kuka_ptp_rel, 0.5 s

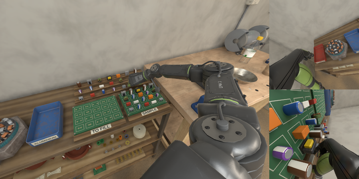R joints 65 73 -88 76 139 -27 -121, 559 -456 14, 62 -21 -75, 32 95 -1, 22, tips 16 21 125, 15 71 125, 7 45 65, -10 42 58, -21 41 52. L joints -10 118 26 105 104 -63 29, 461 370 330, 0 0 -100, -100 0 0, 96, tips 15 12 123, 21 -106 124, 4 -106 125, -13 -107 122, -28 -104 102. Torso joints 439. Base. Head -42 43. Camera 84 -55 551, 54 -48 -69, -66 -75 0

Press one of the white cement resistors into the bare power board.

R: PTP_REL {A1 1.11, A2 0.51, A3 -0.33, A4 0.77, A5 -1.38, A6 -0.32, A7 1.73}
R: GRIP(26.3)
R: SET_thumb({thumb_x -1.2, thumb_y 1.0, thumb_z 0.0})
R: SET_middle({middle_x -0.2, middle_y -1.0, middle_z 6.7})
R: SET_ring({ring_x 0.1, ring_y -2.6, ring_z 3.8})
R: SET_little({little_x -0.3, little_y -0.7, little_z 4.2})
